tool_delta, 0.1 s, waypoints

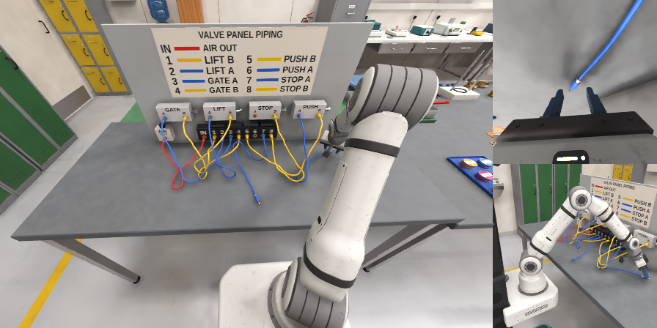R 411 561 647, 29 85 45, -84 0 55, 44. Base. Head -3 46. Camera 597, 0 72 70, 100 0 0

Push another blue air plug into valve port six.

R509503515501500502500 B500500500 E501500
